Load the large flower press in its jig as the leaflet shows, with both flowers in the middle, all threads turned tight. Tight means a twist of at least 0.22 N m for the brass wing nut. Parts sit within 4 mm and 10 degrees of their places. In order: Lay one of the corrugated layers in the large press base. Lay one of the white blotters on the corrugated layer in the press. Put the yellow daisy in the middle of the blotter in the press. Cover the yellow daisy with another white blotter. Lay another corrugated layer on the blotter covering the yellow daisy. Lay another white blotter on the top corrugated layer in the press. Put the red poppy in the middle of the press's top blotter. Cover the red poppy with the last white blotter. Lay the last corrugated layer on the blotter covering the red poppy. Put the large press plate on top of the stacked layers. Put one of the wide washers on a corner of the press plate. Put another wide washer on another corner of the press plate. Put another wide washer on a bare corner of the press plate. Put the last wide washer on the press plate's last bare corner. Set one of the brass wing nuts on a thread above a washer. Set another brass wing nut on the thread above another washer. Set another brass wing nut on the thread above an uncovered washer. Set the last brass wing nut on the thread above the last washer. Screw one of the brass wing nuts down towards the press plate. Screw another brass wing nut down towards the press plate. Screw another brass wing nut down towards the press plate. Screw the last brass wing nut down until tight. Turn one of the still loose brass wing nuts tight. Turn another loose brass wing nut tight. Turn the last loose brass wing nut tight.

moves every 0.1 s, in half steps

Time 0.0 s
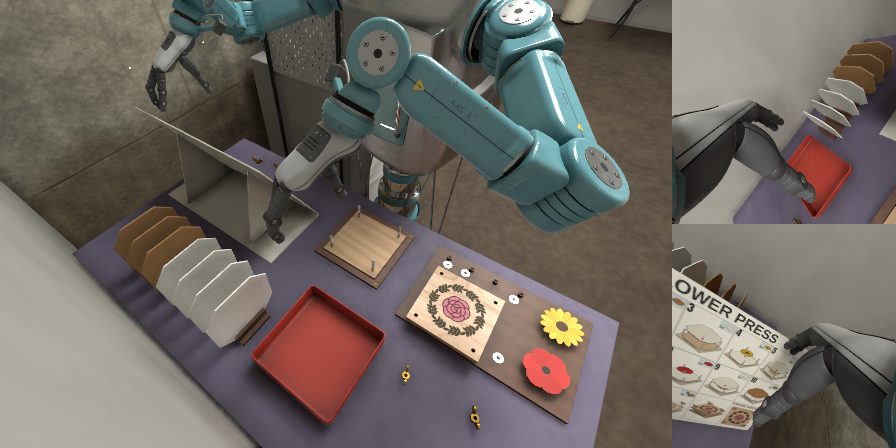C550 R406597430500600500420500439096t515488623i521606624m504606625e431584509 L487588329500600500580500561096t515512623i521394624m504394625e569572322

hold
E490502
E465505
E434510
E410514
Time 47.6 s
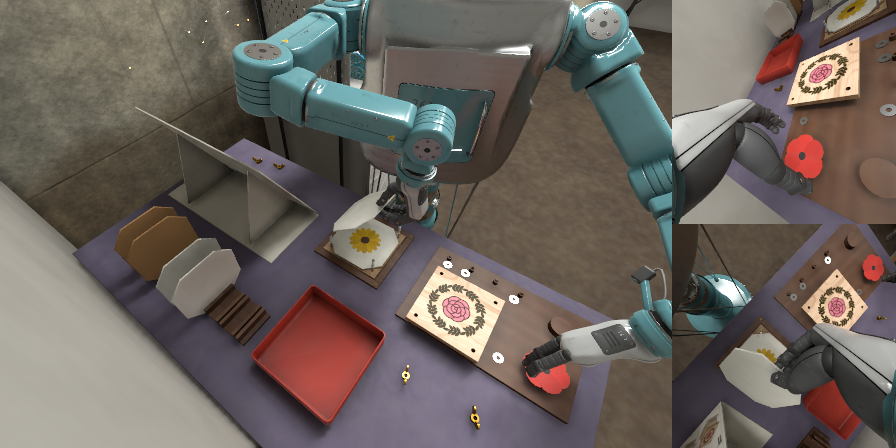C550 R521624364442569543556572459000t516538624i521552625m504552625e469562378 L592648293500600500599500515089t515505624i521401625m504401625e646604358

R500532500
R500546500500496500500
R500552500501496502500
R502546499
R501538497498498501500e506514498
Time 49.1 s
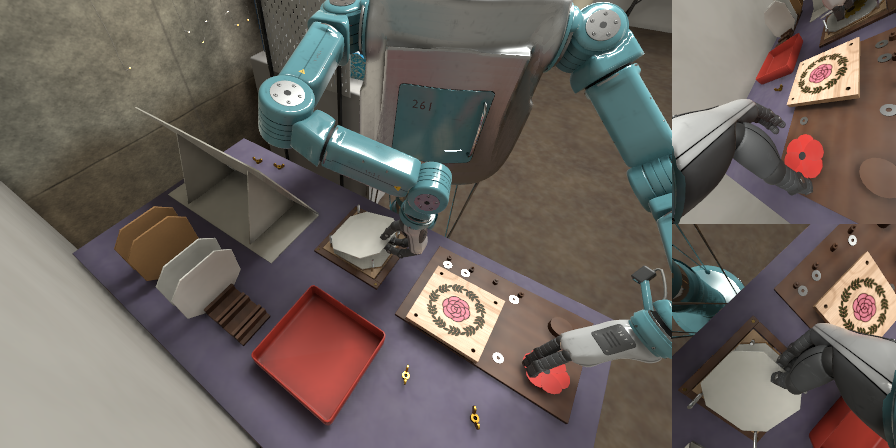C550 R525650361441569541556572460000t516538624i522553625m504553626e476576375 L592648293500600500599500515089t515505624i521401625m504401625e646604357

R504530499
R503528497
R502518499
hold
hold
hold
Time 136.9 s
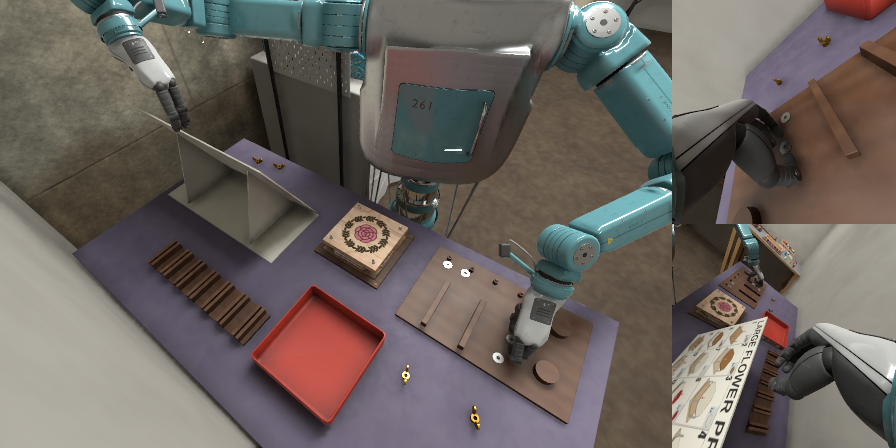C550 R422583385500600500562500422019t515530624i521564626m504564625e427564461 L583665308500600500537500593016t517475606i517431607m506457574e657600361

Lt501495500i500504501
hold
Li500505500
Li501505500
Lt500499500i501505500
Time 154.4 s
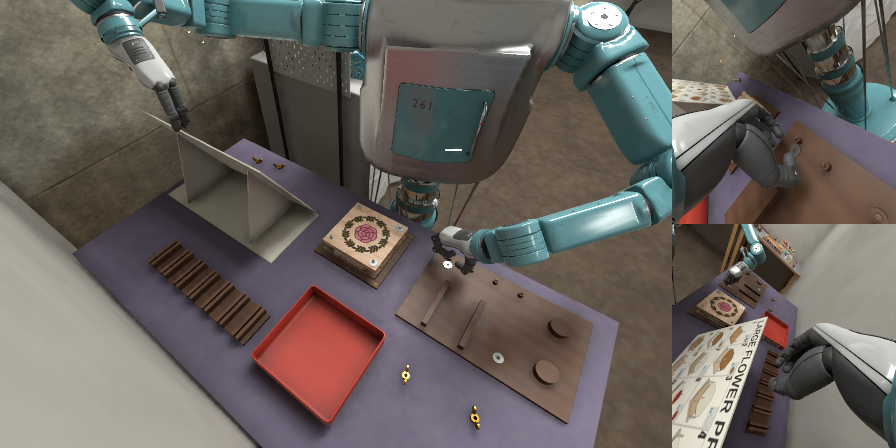C550 R422583385500600500562500422019t515530624i521564626m504564625e427564461 L560660352500600500562500422017t517475607i517431608m506457574e638595350

L501528497
L502530499
L500522500
L498512501
hold
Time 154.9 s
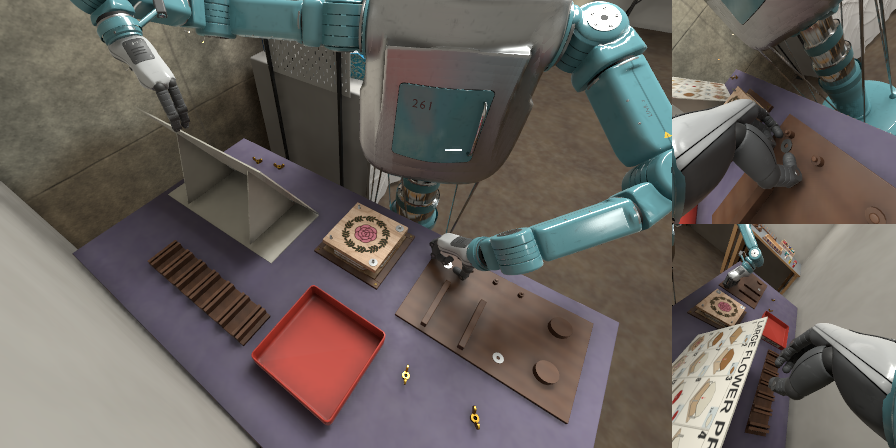C550 R422583385500600500562500422019t515530624i521564626m504564625e427564461 L560665352500600500562500422016t517475607i517431607m506457574e637598351

L500502500
hold
Lt501500499
hold
Li500500501
hold
Lt500498501i500502501
Lt500496501i500505501
Li501505500
Lt500496500i501505500
Li501505500
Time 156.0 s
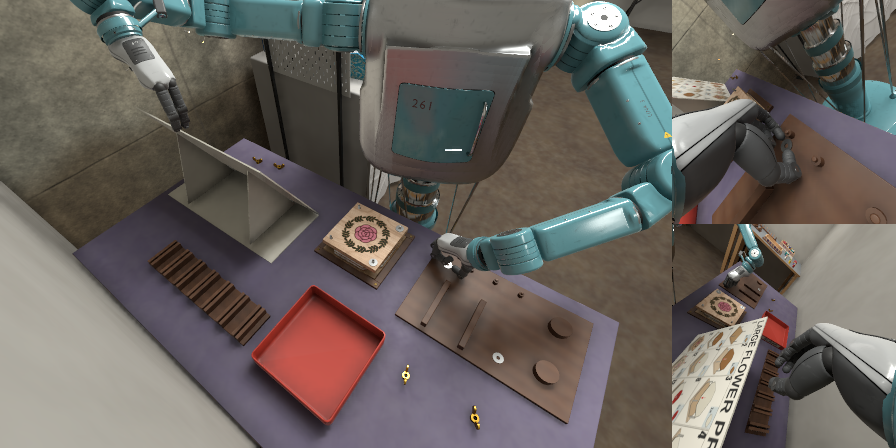C550 R422583385500600500562500422019t515530624i521564626m504564625e427564461 L560665352499600500562501422009t518471607i518437608m506457574e637598351

Li500505500
Lt500498500i500505500
Lt500497500i500505500
Lt500500499i500501499
Lt500498498i500502498m500500498
Lt500497498m500500497
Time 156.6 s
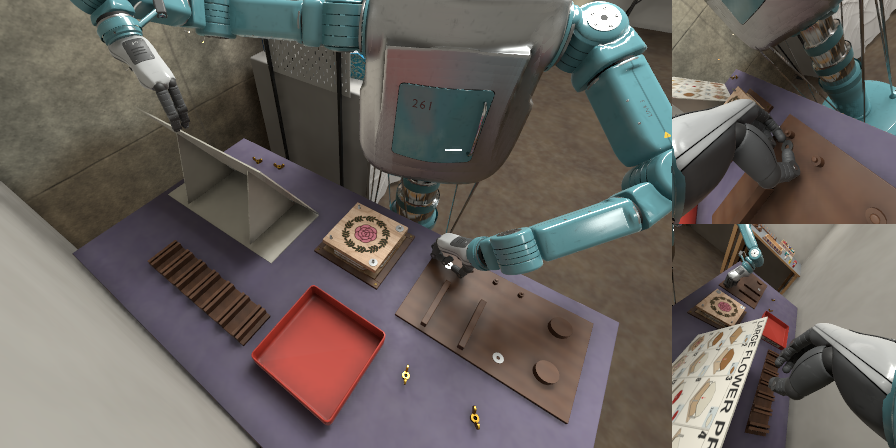C550 R422583385500600500562500422019t515530624i521564626m504564625e427564461 L560665352500600500562500422006t518470606i518440607m507457573e637598351

Li500504499m500500497
Li501504499m500500497
L500502500m500500497
Lm500500497
L500500500
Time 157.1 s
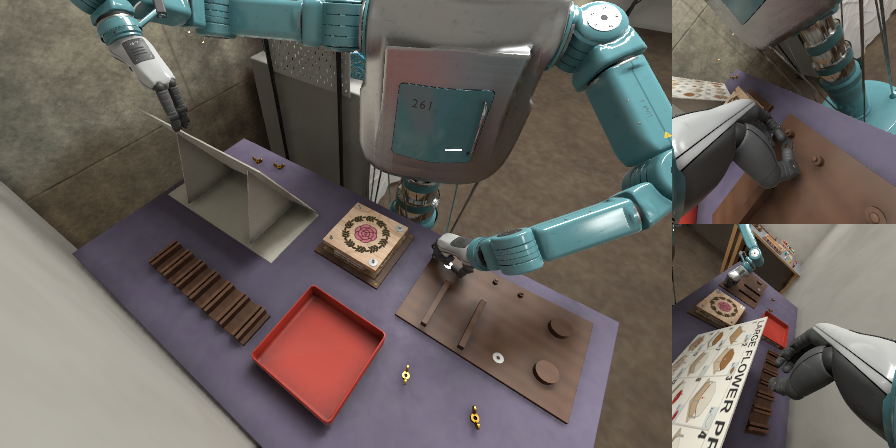C550 R421583385500600500562500422019t515530624i521564626m504564625e427564461 L560665352500600500562501422005t518469607i518440608m507456568e637598351

L500490500m500500497
L500476500
L500454500
L494436502499500498500m500499498
L466430511504500492500e472466478
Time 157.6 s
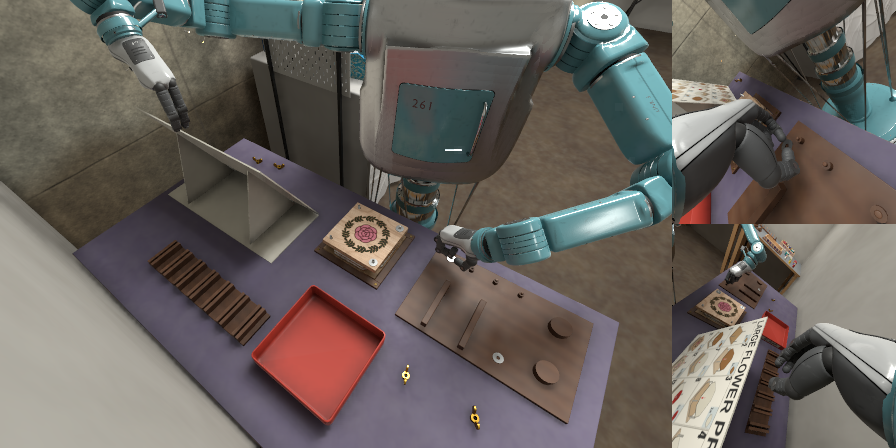C550 R422583385500600500562500422019t515530624i521564626m504564625e427564461 L560656352500600500562500422006t518468607i518440608m507456565e639594350

L435432521509498489500e434468473
L413446531514496485500e408478476
L405458537514496485500
L404468546511498488500
L406474554506498492500
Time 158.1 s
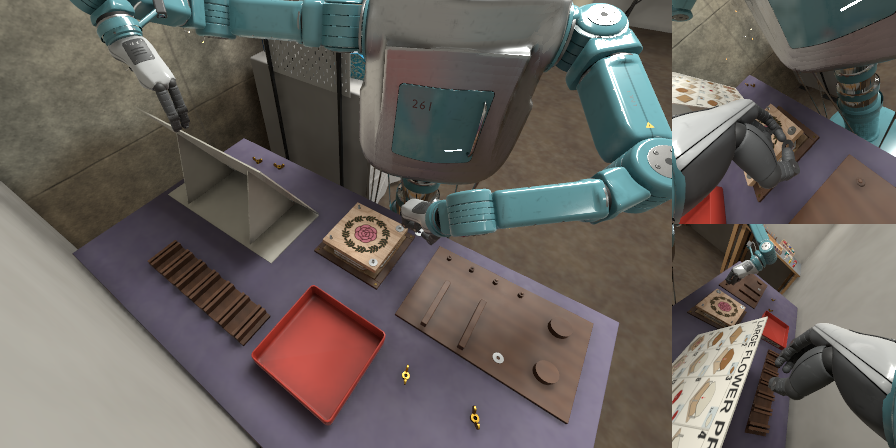C550 R421583385499600500562500422019t515530624i521564626m504564625e427564461 L538642361512599510564500423006t518468607i518440608m507455564e615589344

L412484565500500500500
L419492573496500506500e430496512
L426500581491502511500e441496513
L433506585489504516500
L440518581489504516500
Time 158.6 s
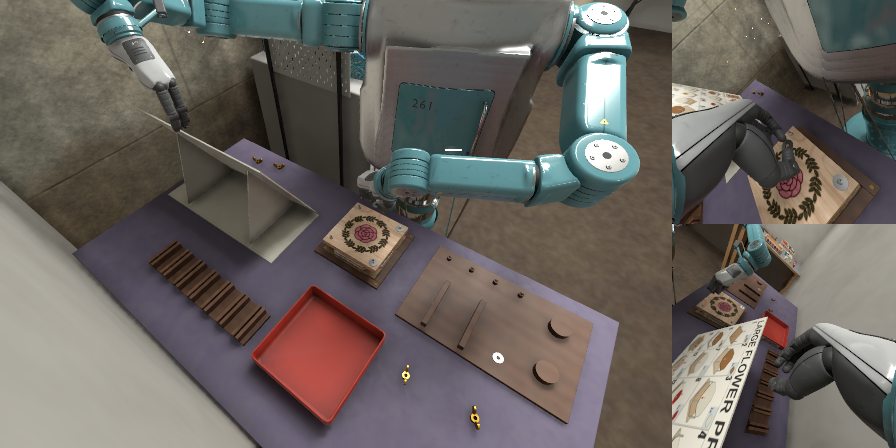C550 R422583385499600500562500422019t515530624i521564626m504564625e427564461 L518641379509599506563499422006t518468606i518440608m507455564e596589348

L451532569490502514500
L471544541493500511500e481544525
L490546514497500505500
L500532500
hold
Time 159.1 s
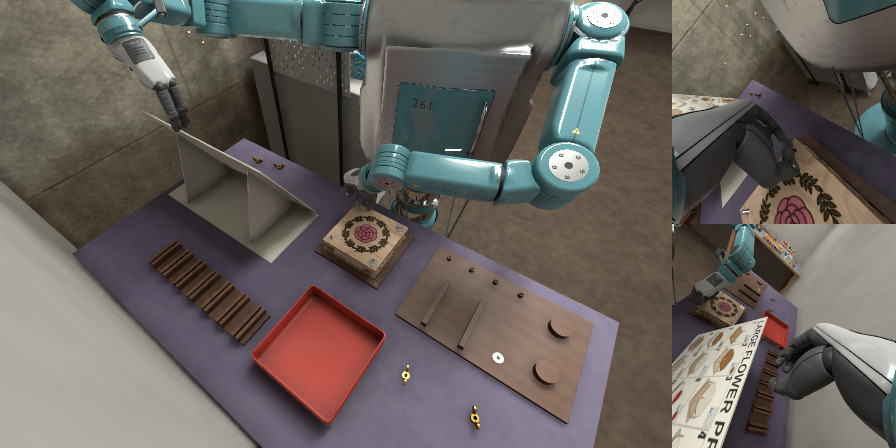C550 R422583385499600500562500422019t515530624i521564626m504564625e427564461 L509650391500600500562500422006t518468606i518440608m507455564e591596353

hold
L500500500
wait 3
L497504499
L495510497
L496514499
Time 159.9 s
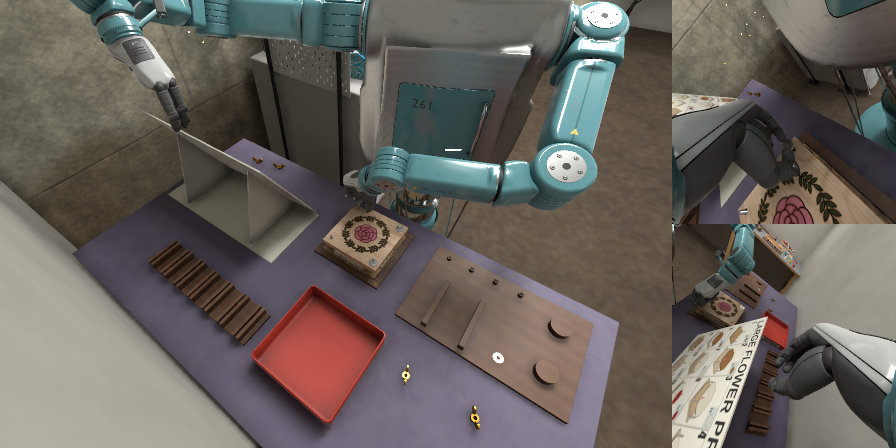C550 R422583385500600500562500422019t515530624i521564626m504564625e427564462 L509651390500600500562500422006t518468606i518440608m507455564e590597353

L498514501
L500514500
L500512500i501505497e502516508
L500508500e502516506
hold
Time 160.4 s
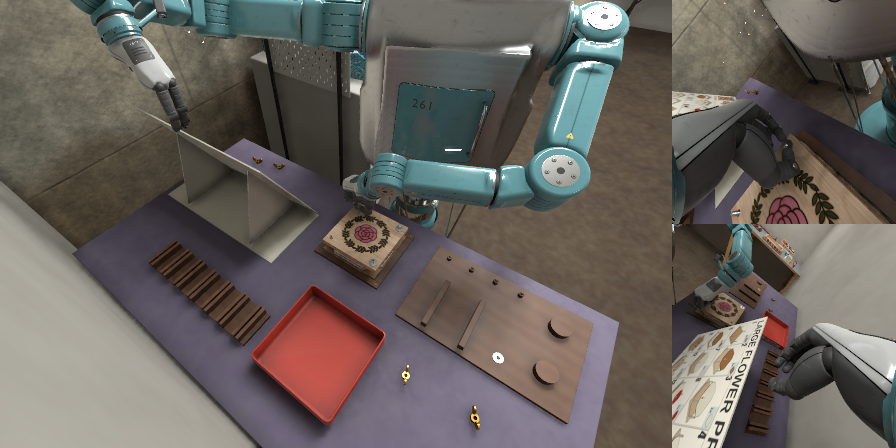C550 R422583385500600500562500422019t515530624i521564626m504564625e427564461 L509655390500600500562500422006t518469607i519440608m507455564e590600355

hold
hold
hold
Lt500499500i500503499
Lt500499500i500501500
Lt500501500i500499500
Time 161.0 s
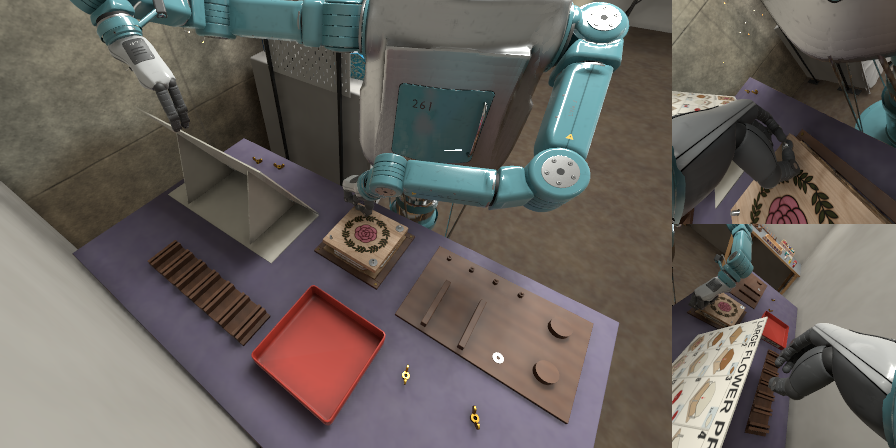C550 R422583385500600500562500422019t515530624i521564626m504564625e427564461 L509655390500600500562500422006t518469607i518440608m507455564e590600355

Lt500502500i500498500
Lt500503500i500497500
Lt499507501i499492500m500501504
Lt499505501m500501507
Lt499503499m500501507
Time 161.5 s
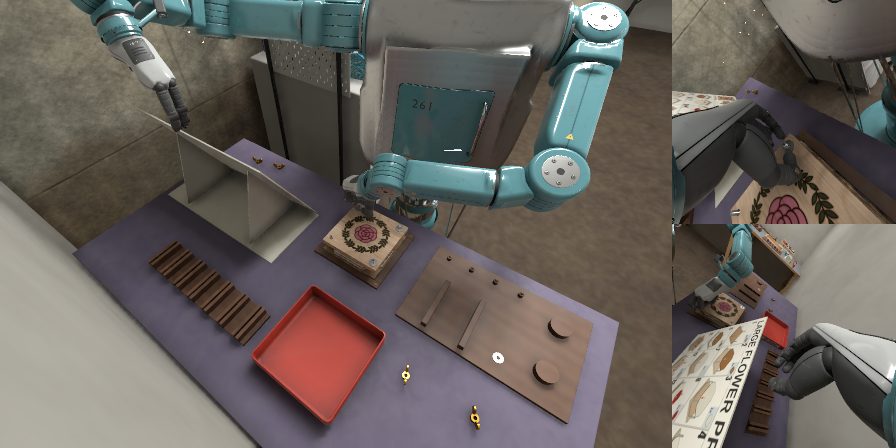C550 R422583385500600500562500422019t515530624i521564626m504564625e427564461 L509655390500600500562500422015t517475608i518433608m507457568e590600355

Lm500500506
hold
L500488500i499500500
L500466500
L506446492501498502500
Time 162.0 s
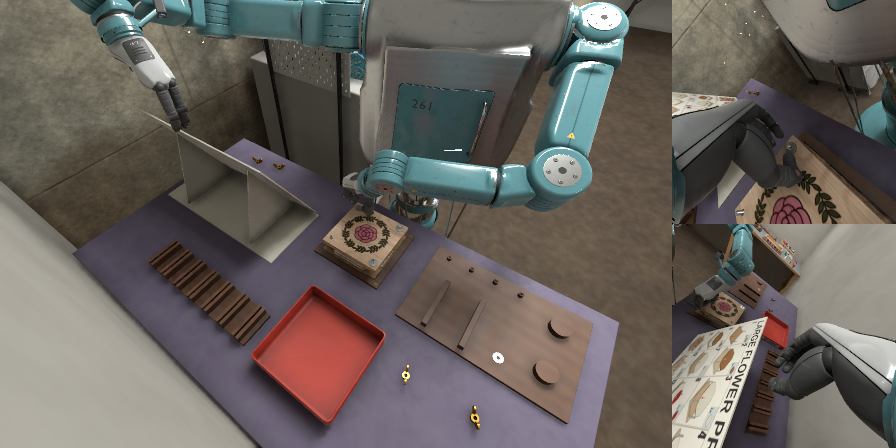C550 R422583385500600500562500422019t515530624i521564626m504564625e427564461 L509652390500600500562500422016t517475606i517431608m507457574e590599354

L516434478503492501500
L531446454507482502500
L548474429510472505500
L562494412513466506500
L566502407515464506500e606506488
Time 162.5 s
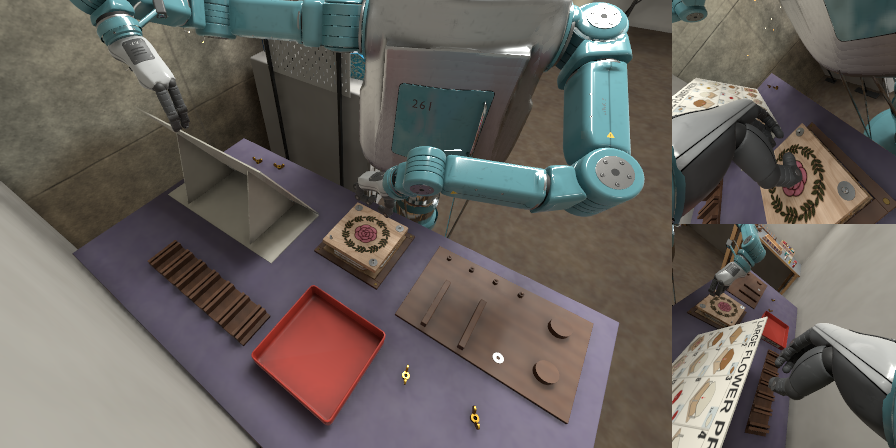C550 R422583385500600500562500422019t515530624i521564626m504564625e427564461 L518641376496600506576507435016t517475606i517431608m507457574e608596348

L564502407514464504500
L564504407512462504500
L564506407509462503500
L564506407507462502500
L564510407504464499500
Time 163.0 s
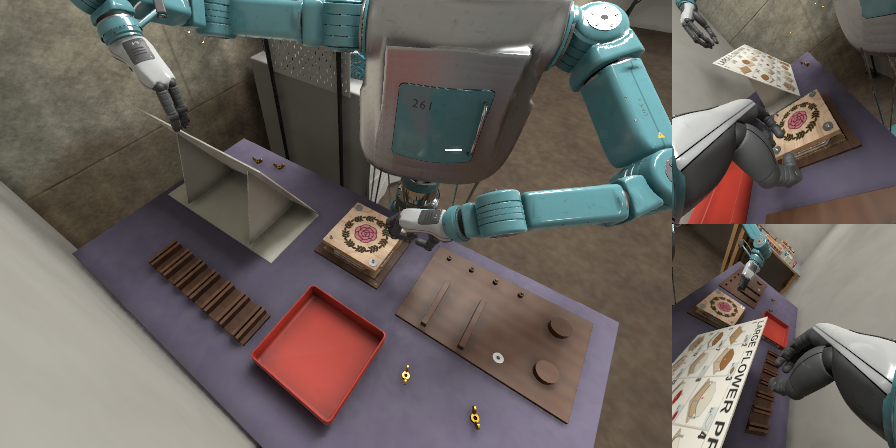C550 R422583385500600500562500422019t515530624i521564626m504564625e427564462 L536642351488598514593516466016t517475606i517431608m507457574e632597349

L564512407501464497500
L565514409501462496500e554484510
L565514409498462492500
L563516410495462491500
L562516412494462489500
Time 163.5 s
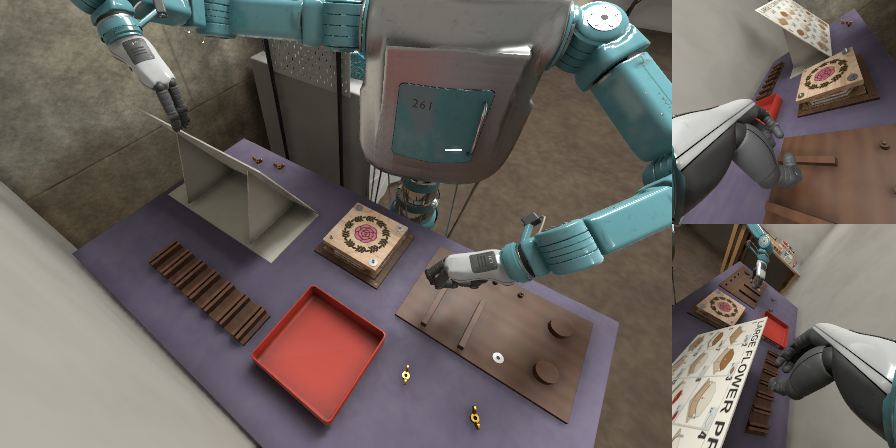C550 R422583385500600500562500422019t515530624i521564626m504564625e427564462 L553646327489599509599511500016t517475606i517431608m507457574e645594352

L564518412494464487500
L561518410494464487500
L560522413494464489500
L557528418492466490500
L545538437493472492500
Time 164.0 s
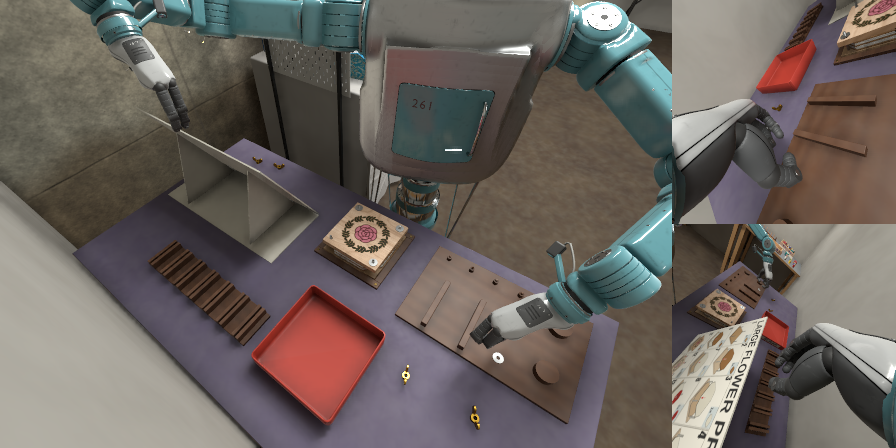C550 R422583385500600500562500422019t515530624i521564626m504564625e427564461 L568651305496600503595503530016t517475606i517431608m507457574e649592353

L523550467496484495500
L507542489e489510499
L501522497
hold
hold
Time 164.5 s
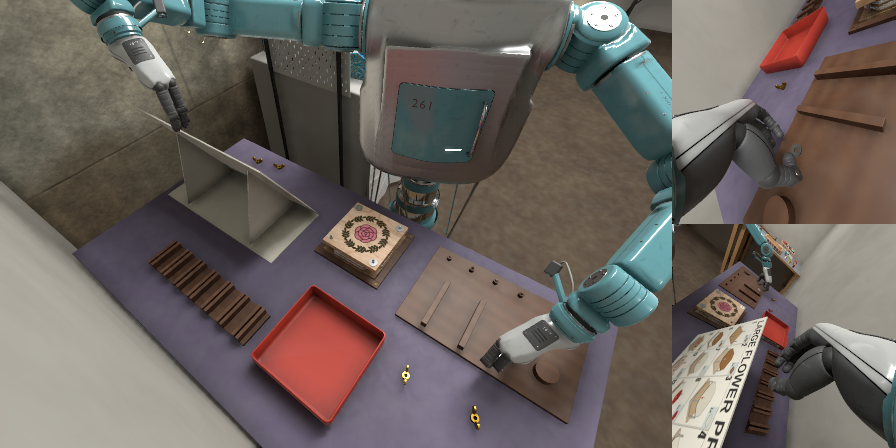C550 R422583385500600500562500422019t515530624i521564626m504564625e427564462 L573660298499600500592500540016t517475606i517431608m507457574e647594353

hold
hold
L501514502
L499528503499500498500
L499532503
L500524500
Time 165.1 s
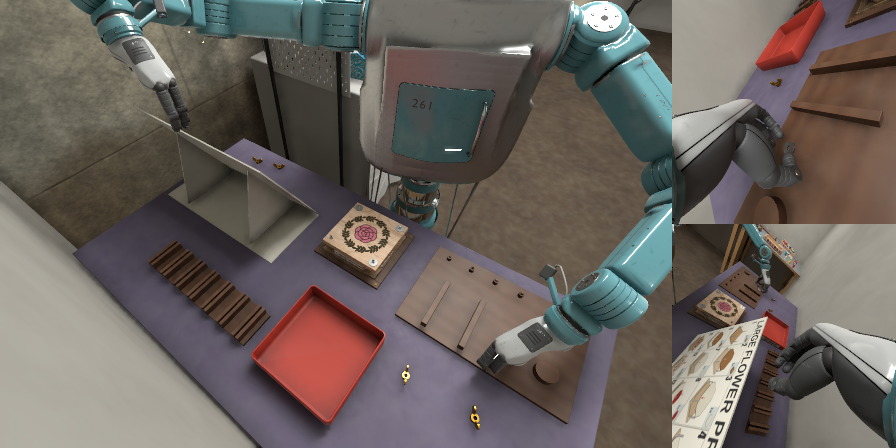C550 R422583385500600500562500422019t515530624i521564626m504564625e427564462 L573663299500600500592500539016t517475606i517431608m507457574e646596353

hold
hold
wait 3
Lt501495500i501505500
hold
hold
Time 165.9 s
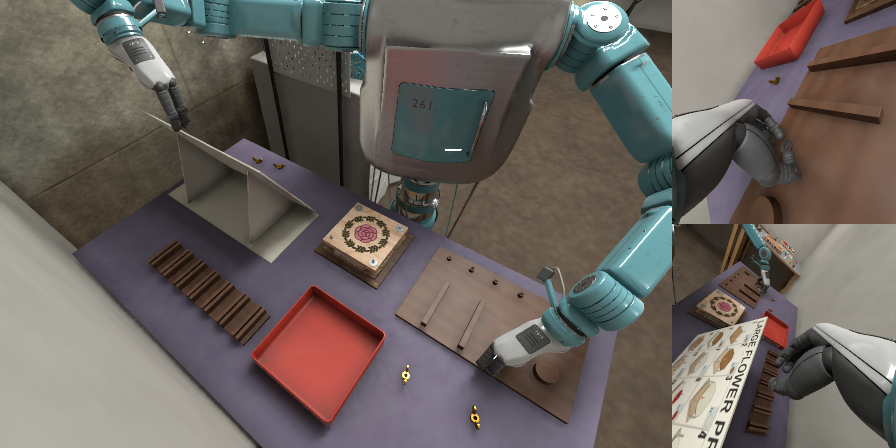C550 R421583385500600500562500422019t515530624i521564626m504564625e427564462 L573665299500600500592500540010t518471606i518436607m507457574e646597353

Lt500498500i500504500
Lt500498500i500504501
Lt500498500i500504501
Lt500497500i500504500
Lt500501500i500501500
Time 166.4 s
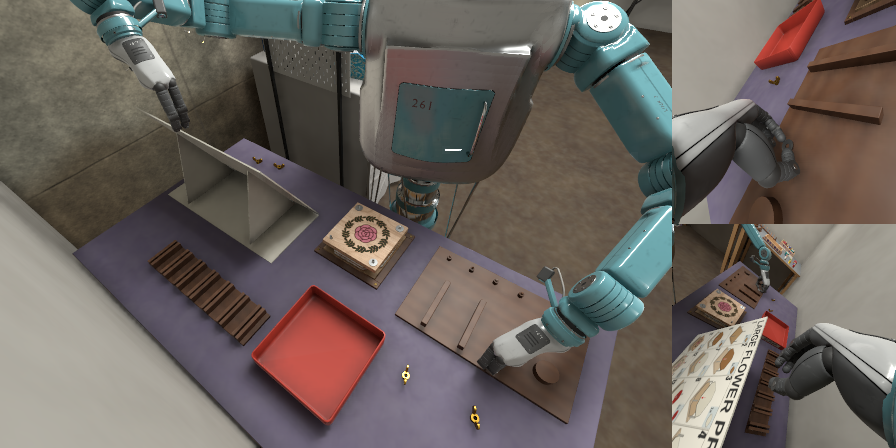C550 R421583385500600500562500422019t515530624i521564626m504564625e427564462 L573665299500600500592500540006t518469607i518440608m507457574e646597353

Lt500498499i500503499m500500499
Lm500500497
Lt501497499i501503499
Li501504499m500500497
Lt500497498m500500497
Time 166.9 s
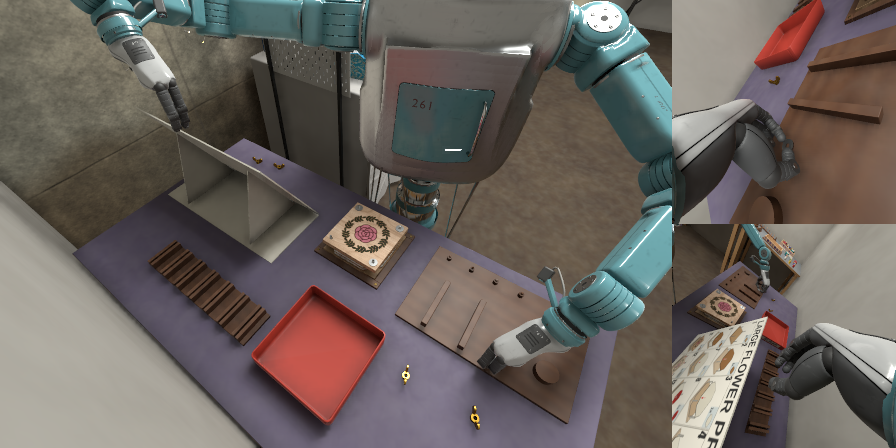C550 R422583385500600500562500422019t515530624i521564626m504564625e427564462 L573665299500600500592500540005t518469607i518440608m507456570e646597353

Lm500500497
Lm500500497
L500498500
L500486500m500500497
L500464500
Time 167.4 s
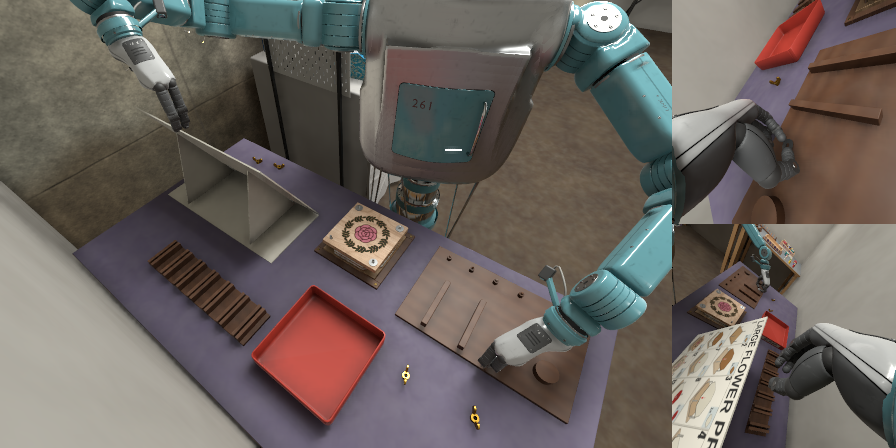C550 R422583385500600500562500422019t515530624i521564626m504564625e427564462 L573663299500600500592500539005t518468606i518439609m507456566e646597353

L498440501
L482434514500504500500
L454444538500510500500
L431462558500514500500e485486486
L417478569502514499500e472494484
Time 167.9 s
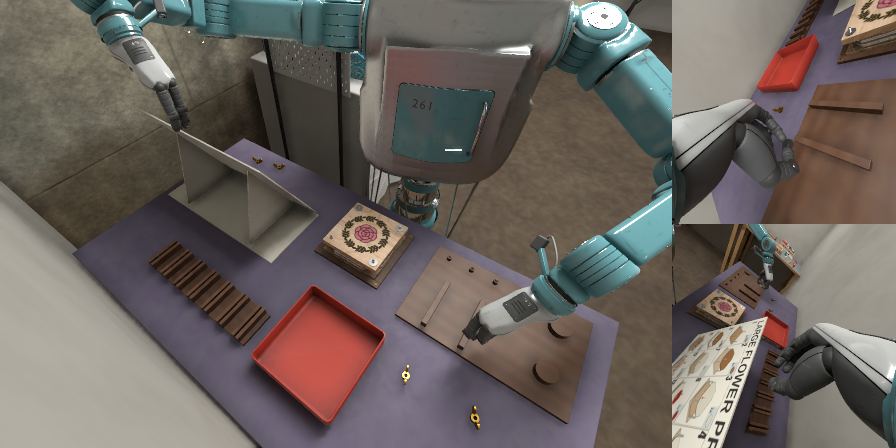C550 R422583385500600500562500422019t515530624i521564626m504564625e427564461 L562650308500600499595500533005t518468606i518439609m507456565e647591351

L414486570503514501500e461502485
L412490571501516502500e453506486
L414492572500518500500
L414490572500516500500
L412490571501516502500
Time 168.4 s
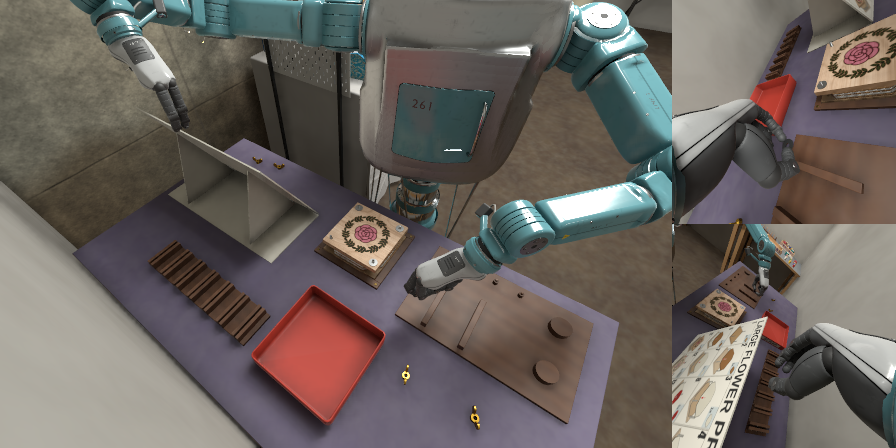C550 R422583385499600500562500422019t515530624i521564626m504564625e427564461 L539647327500600500598500519005t518468606i518439609m507456565e634592347

L412490573501516502500
L414492572500516500500
L414490570500516500500
L414490570500516500500e418496500
L414490572500516500500
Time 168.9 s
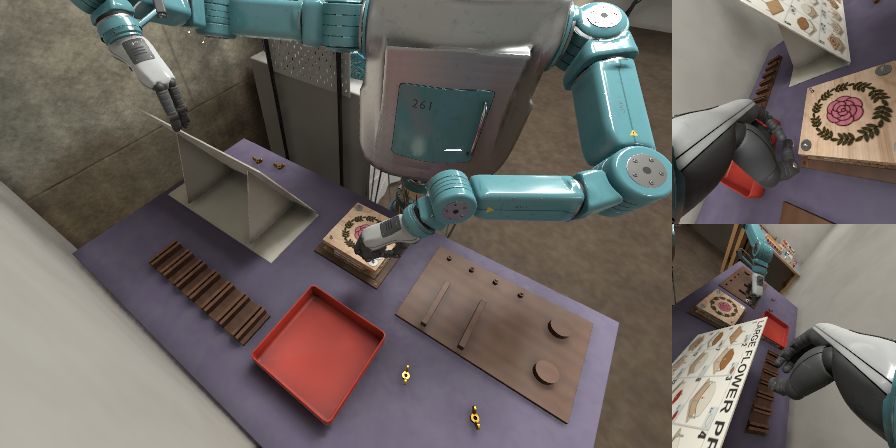C550 R422583385499600500562500422019t515530624i521564626m504564625e427564461 L515644347500600500600500503005t518468606i518439609m507456565e614594346

L414490572501516502500
L414490572501516502500t500498499i501505497m500499500
L417496567500516500500
L424510563500514500500
L444528548500510500500
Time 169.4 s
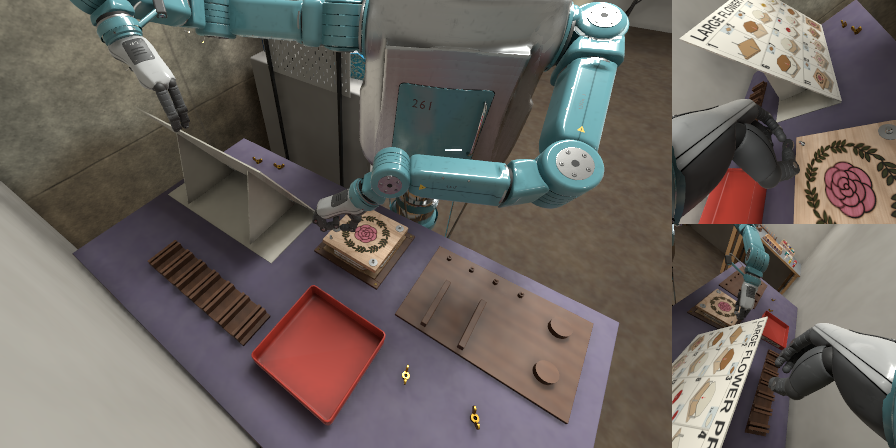C550 R421583385499600500562500422019t515530624i521564626m504564625e427564461 L494644365500600501599500489006t518468607i519440608m507456565e590594352

L473542521
L493540504
hold
hold
L502500499
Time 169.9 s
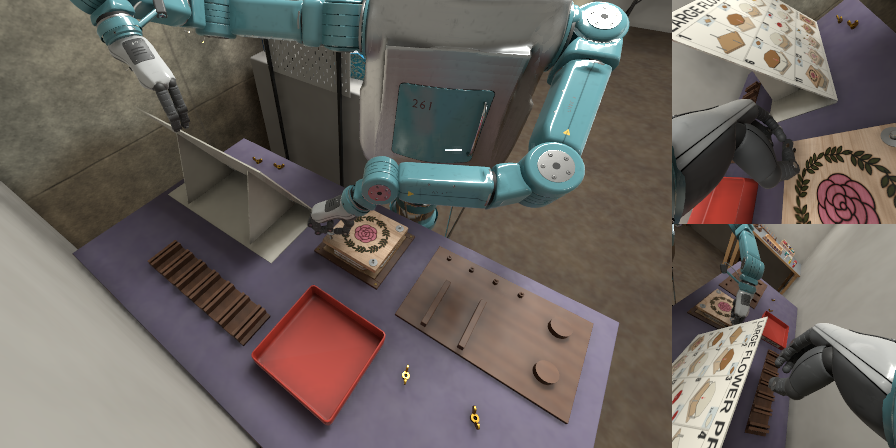C550 R422583385500600500562500422019t515530624i521564626m504564625e427564461 L492651366500600500599500488006t518468607i519440608m507456565e587598355

hold
hold
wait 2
L497506497
L496510495
L497508497
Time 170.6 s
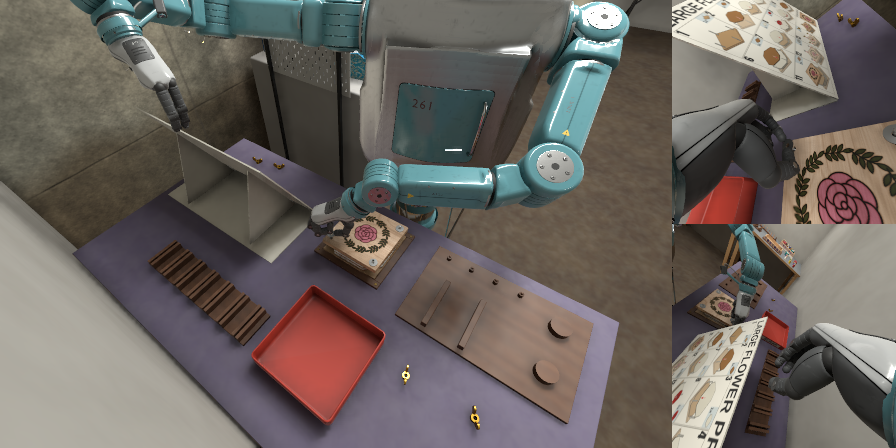C550 R422583385500600500562500422019t515530624i521564626m504564625e427564461 L491652366500600500599500489006t518468607i519440608m507456565e587598356

L499504498
L500506500
L500510500
L500512500
L500512500
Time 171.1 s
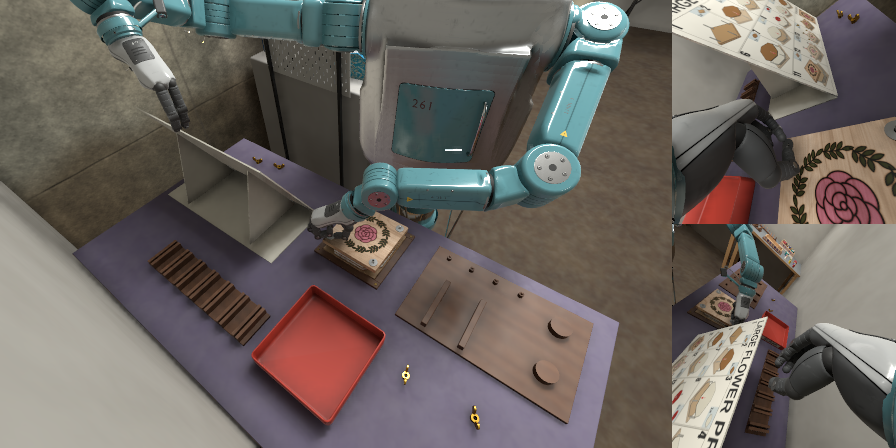C550 R422583385500600500562500422019t515530624i521564626m504564625e427564461 L491654365500600500599500489006t518468607i519440608m507456565e586599356

L500508500
hold
hold
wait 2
Lt500499500i500502499
Lt501500500i500501500
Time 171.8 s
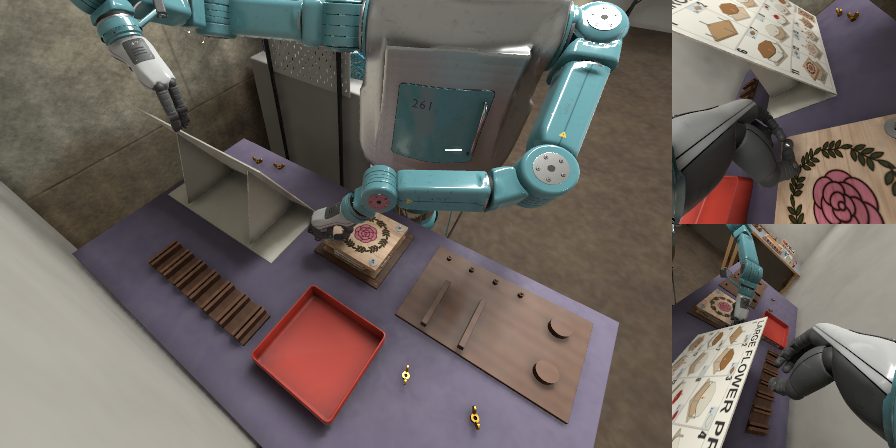C550 R422583385500600500562500422019t515530624i521564626m504564625e427564461 L491655365500600500599500489006t518468607i519440608m507456565e586600357

Lt500501500i500499500
Lt500502500i500498500
Lt500503500i500497500
Lt499507500i499492500m500501504
Lt499505500m500500506
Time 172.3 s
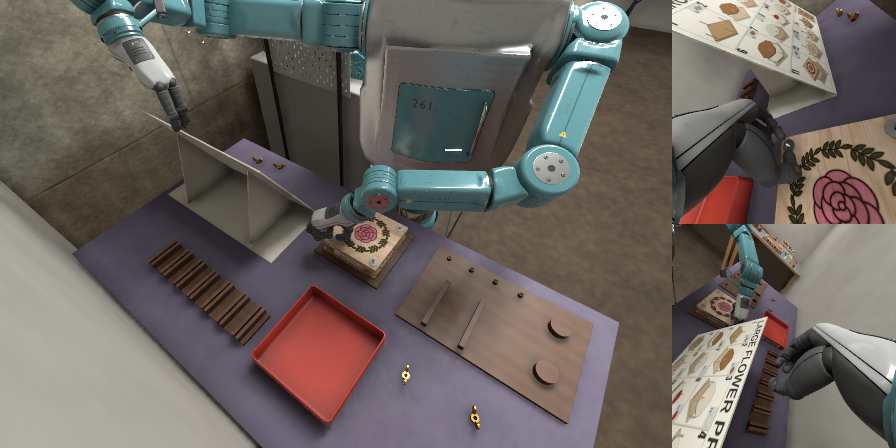C550 R422583385500600500562500422019t515530624i521564626m504564625e427564461 L491655365500600500599500489011t518472607i518436608m507456566e586600357

Lm500500506
Lm500500505
hold
L500492500i499500500m499500502e500490494
L500478500
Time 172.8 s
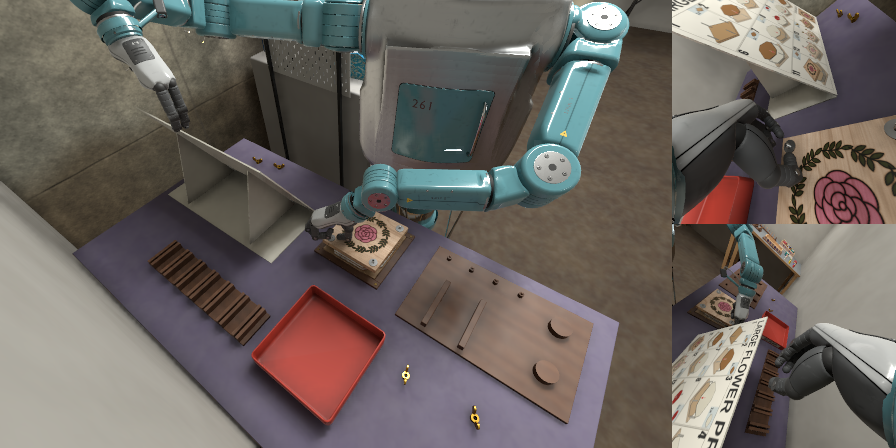C550 R422583385500600500562500422019t515530624i521564626m504564625e427564461 L491654365500600500599500489017t517475607i517431608m506456573e586599356

L500462500m500500501
L500450500
L500450500t500500499
L500458500
L500472500
